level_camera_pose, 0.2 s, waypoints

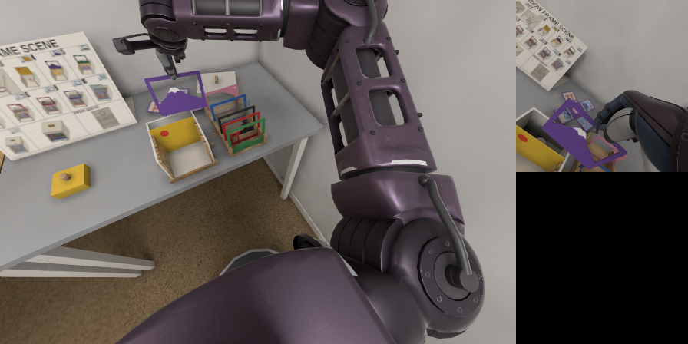R -219 244 443, -14 98 14, -45 -19 87, 0, tips 13 37 103, 19 45 105, 5 45 105, -9 34 48, -18 34 43. Base. Camera 501, 0 85 52, 100 0 0
R445561361486598514455481587000t500500500i500500500m500500500r500500500l500500500 B500500500

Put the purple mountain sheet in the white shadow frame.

R436566349483598513455481587000t505536474i496480489m498480486 B500499500
